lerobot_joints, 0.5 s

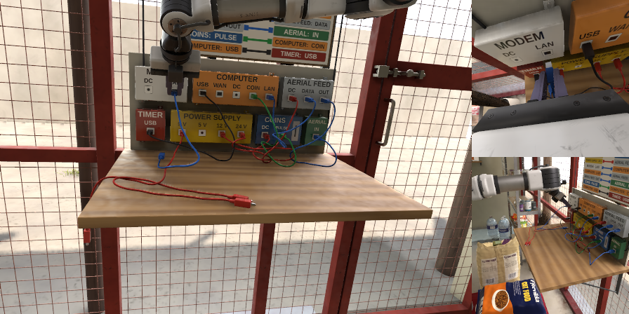R joints 48 97 -100 93 -132 75 90, 919 -107 187, 61 -41 -68, -56 -83 -1, 14. Torso joints 684. Base. Camera 254 361 231, 65 -71 -26, -72 -69 7
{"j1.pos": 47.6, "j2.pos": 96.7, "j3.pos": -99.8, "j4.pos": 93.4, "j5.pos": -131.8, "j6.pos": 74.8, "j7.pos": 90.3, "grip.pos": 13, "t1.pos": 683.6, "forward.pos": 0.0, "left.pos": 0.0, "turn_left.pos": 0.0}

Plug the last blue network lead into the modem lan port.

{"j1.pos": 47.6, "j2.pos": 96.7, "j3.pos": -99.8, "j4.pos": 93.5, "j5.pos": -131.8, "j6.pos": 74.8, "j7.pos": 90.3, "grip.pos": 0, "t1.pos": 683.6, "forward.pos": 0.1, "left.pos": 0.0, "turn_left.pos": 0.0}
